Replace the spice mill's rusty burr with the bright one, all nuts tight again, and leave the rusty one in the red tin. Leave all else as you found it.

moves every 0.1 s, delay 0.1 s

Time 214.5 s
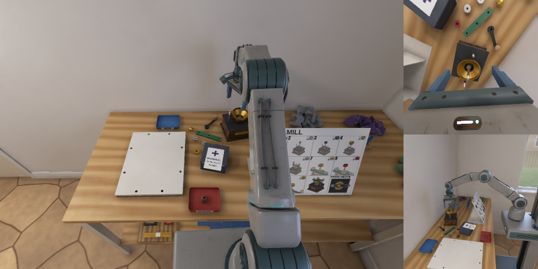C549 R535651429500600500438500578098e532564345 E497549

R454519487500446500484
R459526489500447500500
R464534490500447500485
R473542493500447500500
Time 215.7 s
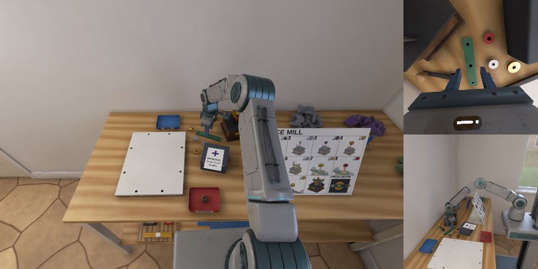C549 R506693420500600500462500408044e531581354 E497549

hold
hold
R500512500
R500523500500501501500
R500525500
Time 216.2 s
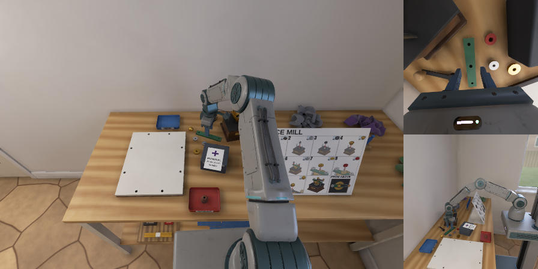C549 R506694421500600500463500407044e531582355 E497549

R501515501e504512504
R500507500
hold
hold
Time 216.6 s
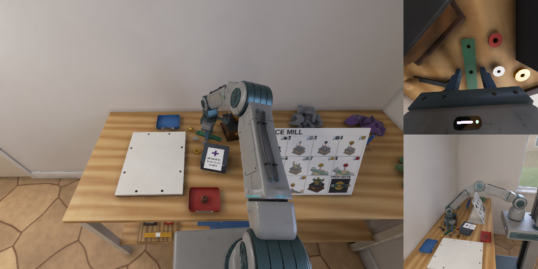C549 R507702421500600500463500407044e532588356 E497549

hold
hold
R501500500500500500460
R500500500500500500460
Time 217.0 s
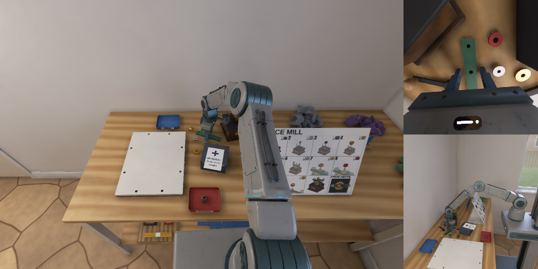C549 R506702421500600500463500407044e532588356 E497549

R500500499500500500461
hold
hold
R500500500
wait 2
R500494500
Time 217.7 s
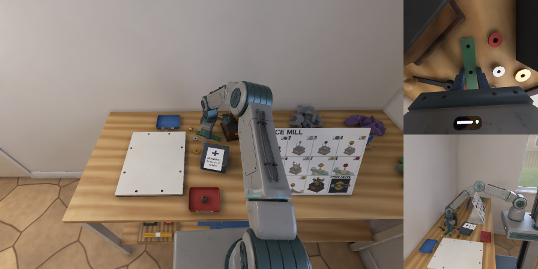C549 R506702421500600500463500407025e532587356 E497549

R500485500500499500500
R500465500501495500500
R501446499501490500500
R502432500500487500500
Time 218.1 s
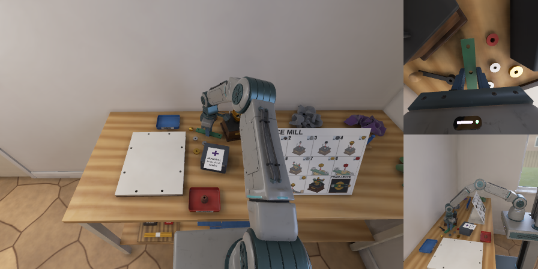C549 R506693421500600501467500406025e533583354 E497549

R504430500499485500500
R511431503500485500500
R520434505500485500500
R535443509500485500500
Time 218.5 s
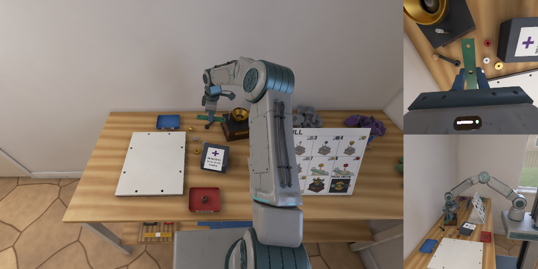C549 R509665421500600501487501401025e537568348 E497549

R548456513500485500500
R560474517500485500500
R564487518500485500500
R560499517500487500500
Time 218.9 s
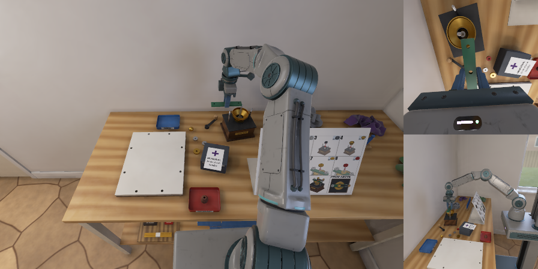C549 R529650427499600500508500400025e546564344 E497549

R550504515500489500500
R530504509500493499500
hold
hold
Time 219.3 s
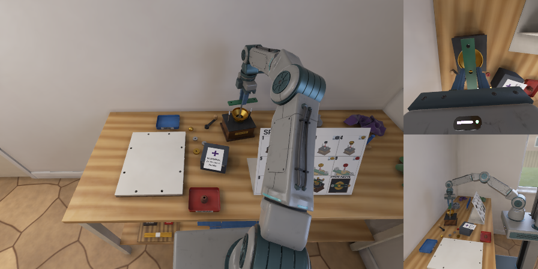C549 R546651432499600500521500402025e555571346 E497549

R499499499
hold
R500503500
R499508500
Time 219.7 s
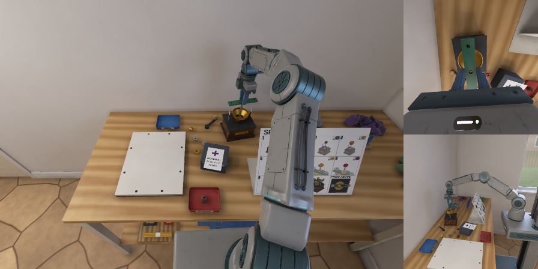C549 R546651432500600500521500402025e555571346 E497549

R499512500
R500512500
R500508499
hold
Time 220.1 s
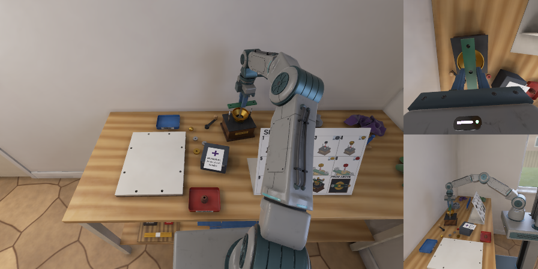C549 R546656432500600500521500402025e555572347 E497549

hold
hold
R500509500
R500518500
R500521500500501500500
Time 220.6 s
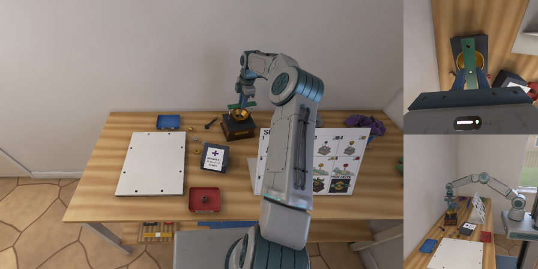C549 R546657432500600500521500402025e555573347 E497549

R500515500
R500507499
hold
hold
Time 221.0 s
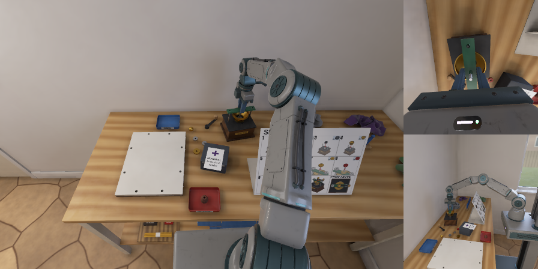C549 R546664432500600500520500402025e555576349 E497549

R500499500
hold
R500504500
R500511500
R500513500
R500508500
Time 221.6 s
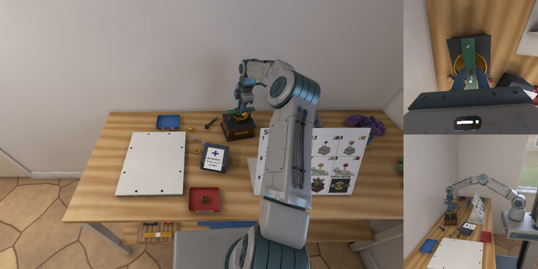C549 R546666432500600500520500402025e556577349 E497549

hold
hold
R500501500500500500518
hold
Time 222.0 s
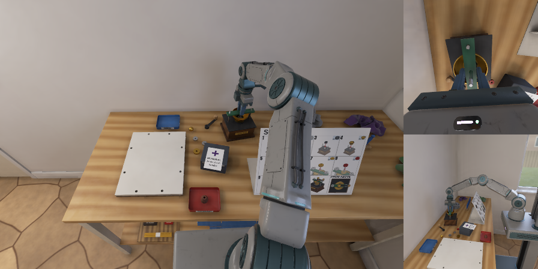C549 R546668432500600500520500402025e556578350 E497549

hold
hold
hold
hold
R500487500
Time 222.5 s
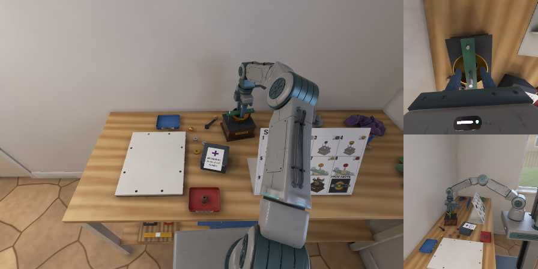C549 R546668432500600500520500402043e556578350 E497549

R500474499
R500462499
R499458499500501500500
R497448498500507500500
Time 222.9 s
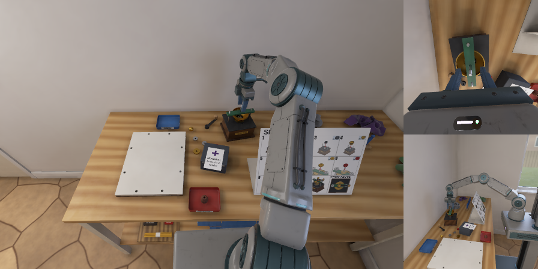C549 R546657432500600500520500402043e555573348 E497549

R491444494500514500500
R477461486500519500500
R462490479499520500500e487476487
R456521477499520500500
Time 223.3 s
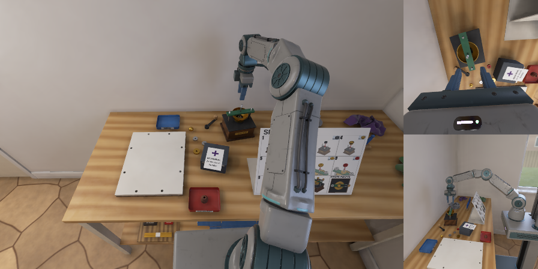C549 R540640428500600501500501400043e552563343 E497549

R459540478500520500500
R462551479500520501500
R463553480500519501500
R463553480499519500500
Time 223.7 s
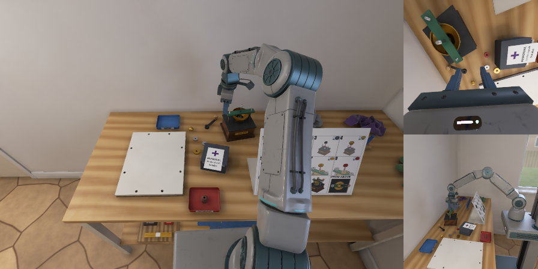C549 R524656419500600501472500404043e546559341 E497549

R463553480500520500500
R463553480500520500500
R465552480500519500500
R470549483500517500500
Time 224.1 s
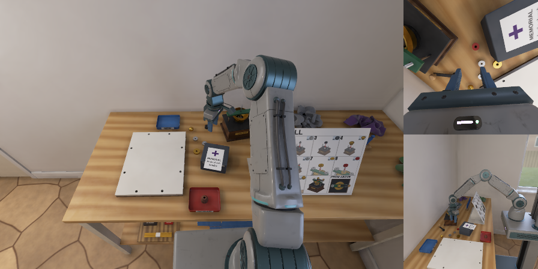C549 R509678411500600500447500415043e536563345 E497549

R476541487500515501500
R486525493500509501500
R495509497500504500500
hold
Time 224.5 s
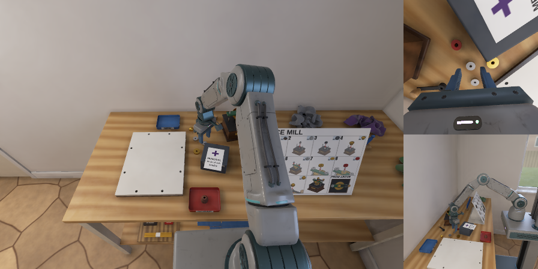C549 R501692407500600500434500425043e527570349 E497549

hold
hold
R501514500
R501526500
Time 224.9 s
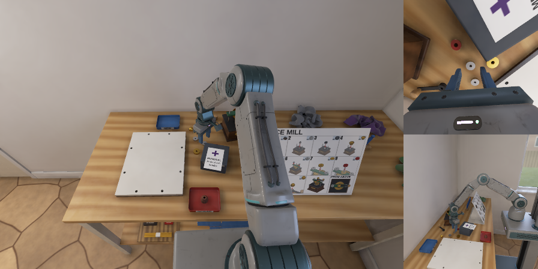C549 R500692407500600500433500426043e526570349 E497549

R501528500
R500517501
R500508500
hold
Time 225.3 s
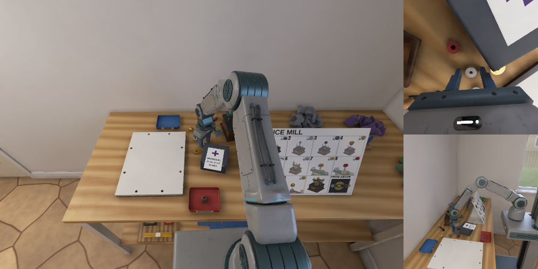C549 R501701407500600500433500425043e525576352 E497549

hold
hold
R500500499500500500460
R500500500500500500460
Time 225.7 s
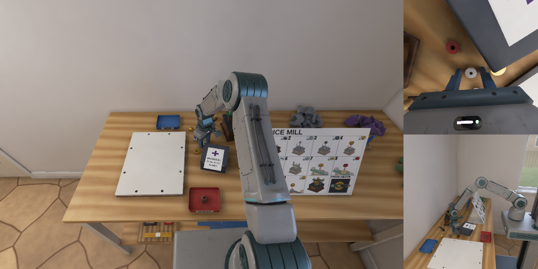C549 R501701407500600500433500425042e525577352 E497549

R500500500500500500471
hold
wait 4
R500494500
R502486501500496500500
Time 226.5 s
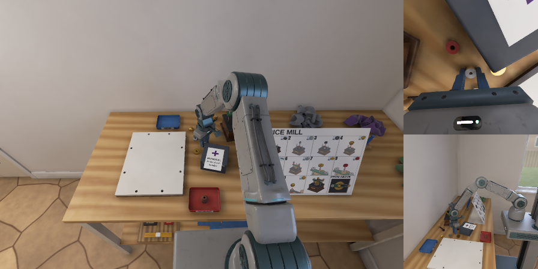C549 R501701407500600500433500425024e525577352 E497549

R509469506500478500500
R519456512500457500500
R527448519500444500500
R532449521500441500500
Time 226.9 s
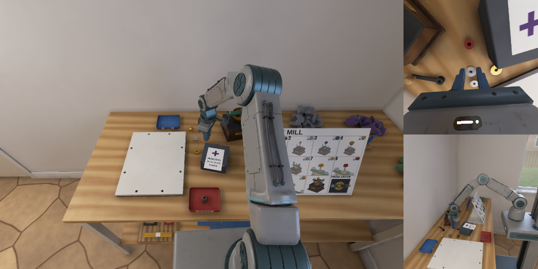C549 R505688410500600500467500406025e531571350 E497549

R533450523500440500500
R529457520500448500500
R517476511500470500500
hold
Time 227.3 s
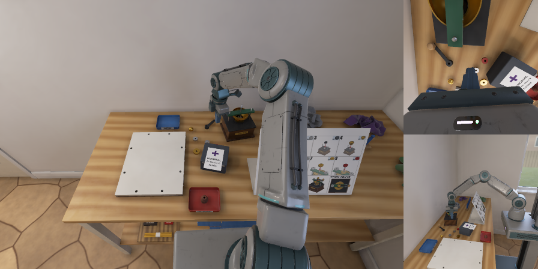C549 R517669418500600500541500409000e547568347 E497549

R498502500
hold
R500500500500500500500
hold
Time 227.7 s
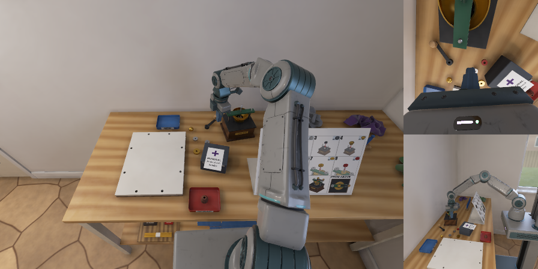C549 R518669419500600500543500410000e548568346 E497549

R500500500500500500510
R495505496500507500507
R486512489500517500537
R476525483500527500500
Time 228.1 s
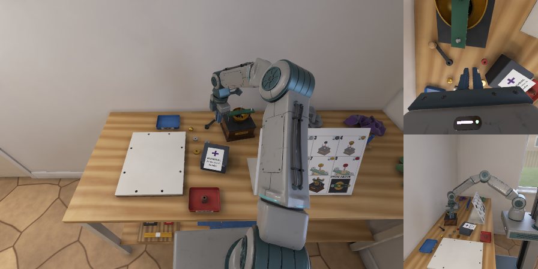C549 R516670418500600500538500407004e547568346 E497549

R473539481500534500540
R475547482500535500500
R480545485500532500500
R487530490500522500500
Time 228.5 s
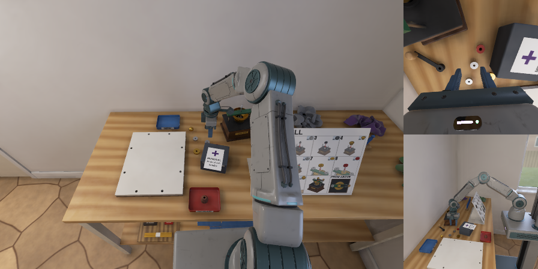C549 R506686410500600500494500400044e538570348 E497549

R495514495500510500500
hold
R501500500500500500500
hold
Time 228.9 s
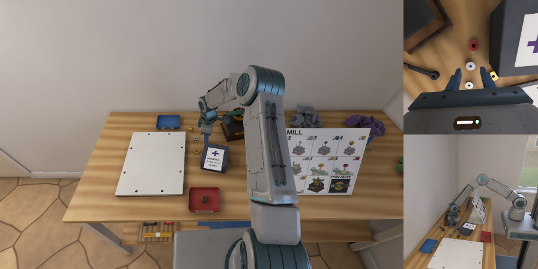C549 R504692408500600500480500402044e534572350 E497549

hold
R500502500
R500513500
R500525501
R500526500
R500517500
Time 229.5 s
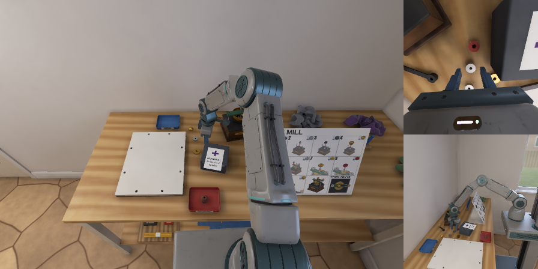C549 R504697408500600500480500402044e533576352 E497549

R500507500
hold
hold
hold
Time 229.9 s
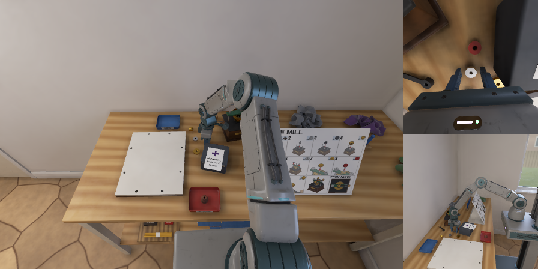C549 R504701408500600500480500402044e532579353 E497549

R500500500500500500460
R500500500500500500460
R500500500500500500471
hold
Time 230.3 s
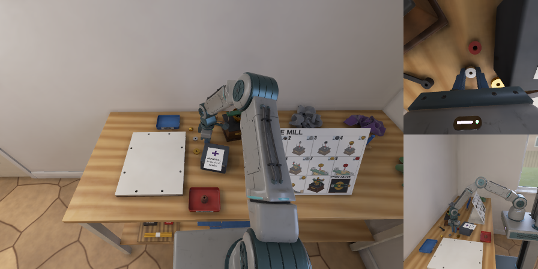C549 R504701408500600500480500402023e532579353 E497549

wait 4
R500494500
R501486500500497500500
R502468501500484500500
R505453503500469500500
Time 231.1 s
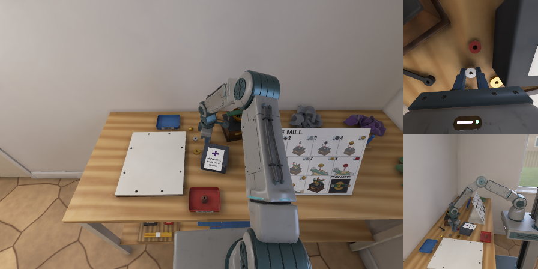C549 R504698408500600500483500401023e533577352 E497549

R511443508500459500500
R519442512500456500500
R527446519500455500500
R533451524500454500500
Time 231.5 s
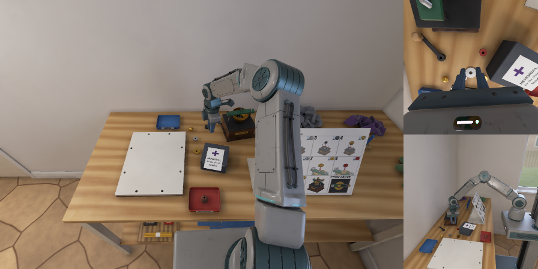C549 R510675412500600500538500408023e542568347 E497549

R539459529499453499500
R542466531500454500500
R539481528500459500500
R533493524500466500500
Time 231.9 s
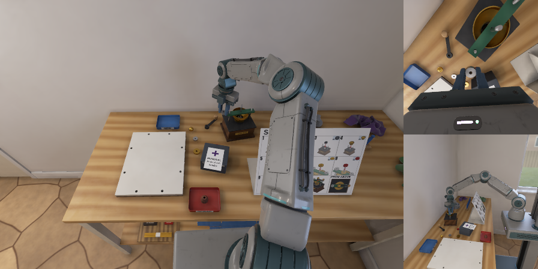C549 R525659424500600500586500449023e553569346 E497549

R519501514500479500500
hold
R500500500
hold
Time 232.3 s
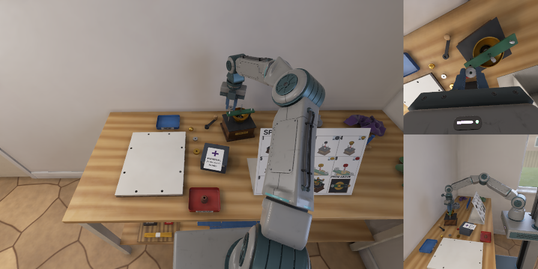C549 R532659429500600500596500472023e557575348 E497549

hold
hold
R499507499
R499514499
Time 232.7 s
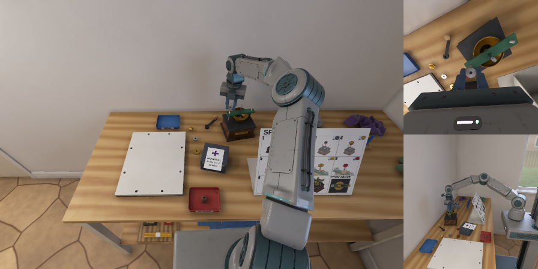C549 R532659429500600500596500472023e557575348 E497549

R499518500
R500514500
R500509500
hold
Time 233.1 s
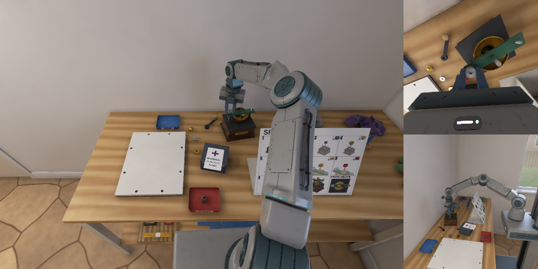C549 R532665429500600500596500472023e557577349 E497549

hold
R499503500500524500500
R499503500500548500500
R499502501500562500500e490495500
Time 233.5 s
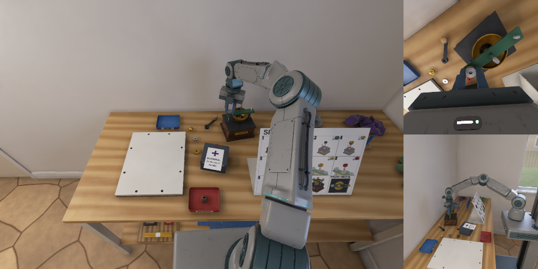C549 R532665429500600500588500453023e557577349 E497549

R499502501500563500500
R499502501500564501500
R499502501500564500500
R499502501500564500500
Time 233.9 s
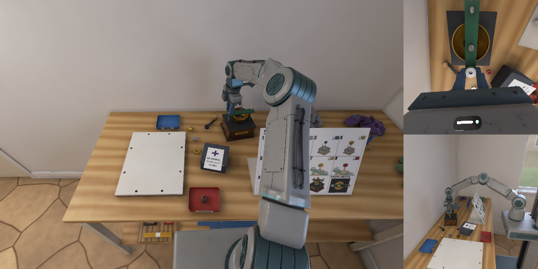C549 R532665429500600500521500402023e552574349 E497549

R499502501500563500500
R499502501500563501500
R499502501500564501500
R499502501500564500500
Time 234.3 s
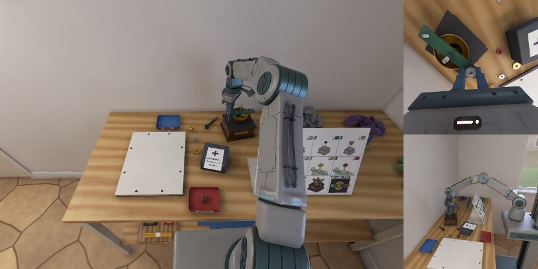C549 R532665429500600500438500421023e546572349 E497549

R499501501500564500500
R500501501500563500500
R500501501500563500500
R500501501500563500500
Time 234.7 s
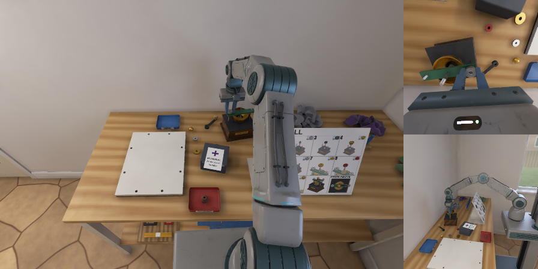C549 R532665429500600500400500497023e540570349 E497549

R500501501500564500500
R500501501500564500500e488500500
R500501501500564500500
R500501500500564500500
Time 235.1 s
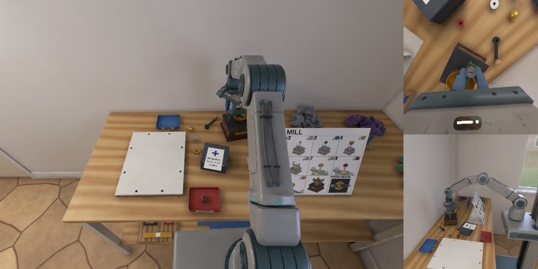C549 R532665429501600500434501575023e534569349 E497549

R500501500500564500500
R500501500500563500500
R500500500500559500500
R500500500500539500500
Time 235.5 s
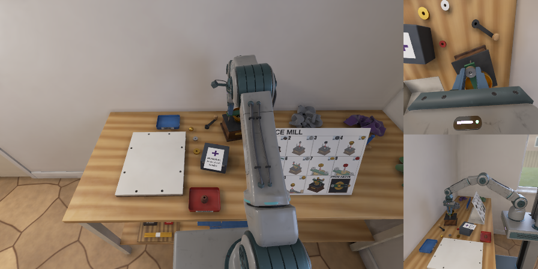C549 R532665429501600500515500599023e528570349 E497549

R500500500500517500514
hold
hold
R500500500
R500500500500496500500
